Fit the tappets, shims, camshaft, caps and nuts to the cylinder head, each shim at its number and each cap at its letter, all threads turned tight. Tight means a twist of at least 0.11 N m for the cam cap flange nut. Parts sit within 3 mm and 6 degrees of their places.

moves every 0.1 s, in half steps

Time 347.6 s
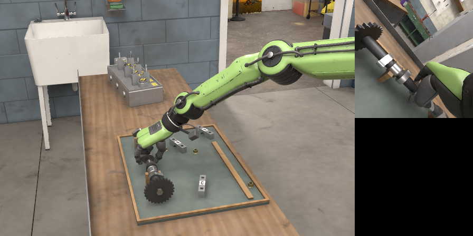C526 R474662518488595529403495477016t515527625i515572626m506543575r490540566e558578487

Rt500505499i500493499m500500499r500500499
Rt501517495i502480495m500500497r500500497
Rt502529488i504469489
Rt503532486i505468487m500500497r500500497
Rt503533486i505470489m500500497r500500497
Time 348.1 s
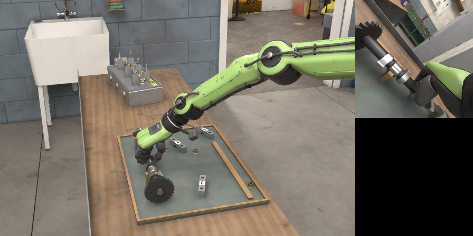C526 R474663518488595529403495477009t516531624i515565624m506543571r490540563e558578487

Ri505473489m500500497
Rm500500497r500500497
Rm500500497r500500497
hold
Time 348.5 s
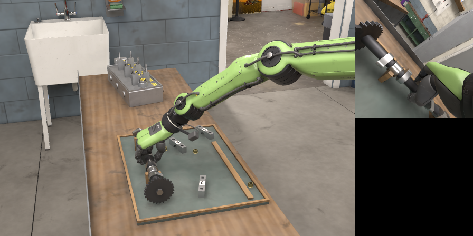C526 R474663518488595529403495477009t516531624i515566624m506543568r490540560e558578487

R500490500m500500497r500501497
R500482500e498486499
R501468498m500500497r500501498e498472499
R501450498e498458499
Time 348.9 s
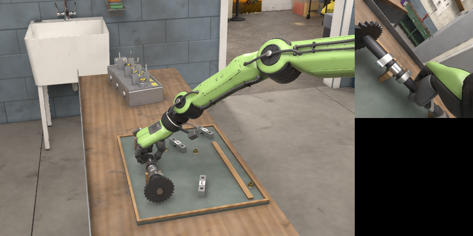C526 R474662518489595528403495477009t517530624i516566624m506543565r490541557e559576488

R503434497m500501498r500501499e495448496
R504416495e490436494
R505418494e490438494
R507426492e494444495
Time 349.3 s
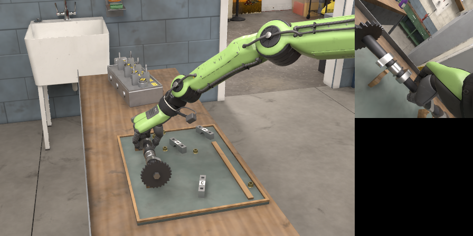C526 R472649518490595528403496477010t517531624i516566624m506544563r490542556e557564487

R511440494e498452499
R510438495e498452499
R508438497e497450497
R505438497e497450497
